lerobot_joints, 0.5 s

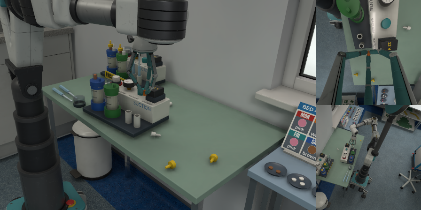R joints 98 74 -100 130 -92 86 -99, 336 -258 959, 1 0 -100, 91 -42 1, 8, tips 0 -9 199, 9 6 200, -10 6 199. Torso joints 381. Base. Camera -241 -1096 1394, 55 72 -44, 80 -59 3
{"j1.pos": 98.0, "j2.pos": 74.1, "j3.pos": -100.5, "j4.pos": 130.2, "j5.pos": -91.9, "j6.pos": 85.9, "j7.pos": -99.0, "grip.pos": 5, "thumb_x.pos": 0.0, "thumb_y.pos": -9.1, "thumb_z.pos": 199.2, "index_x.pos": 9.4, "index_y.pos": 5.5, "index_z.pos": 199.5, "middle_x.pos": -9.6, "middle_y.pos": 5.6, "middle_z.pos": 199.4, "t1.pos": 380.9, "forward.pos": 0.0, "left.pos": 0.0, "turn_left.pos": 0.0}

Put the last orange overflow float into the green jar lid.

{"j1.pos": 102.1, "j2.pos": 49.8, "j3.pos": -96.8, "j4.pos": 138.7, "j5.pos": -84.4, "j6.pos": 86.0, "j7.pos": -66.7, "grip.pos": 0, "thumb_x.pos": 0.0, "thumb_y.pos": -3.1, "thumb_z.pos": 197.2, "index_x.pos": 0.3, "index_y.pos": -0.2, "index_z.pos": 195.4, "middle_x.pos": 0.4, "middle_y.pos": 0.6, "middle_z.pos": 195.4, "t1.pos": 380.5, "forward.pos": 0.1, "left.pos": 0.0, "turn_left.pos": 0.0}
